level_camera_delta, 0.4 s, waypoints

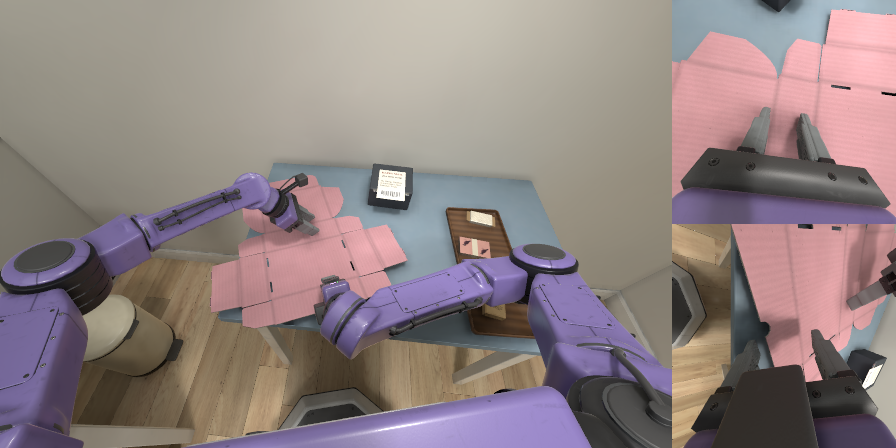R -8 586 236, -15 84 52, -24 -54 81, 75. L -70 613 463, 56 81 17, 29 0 -96, 39. Base. Head -8 53. Camera 634, 0 80 60, 100 0 0

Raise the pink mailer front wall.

R500506500500500500500 L500510499499502501501 B500500500
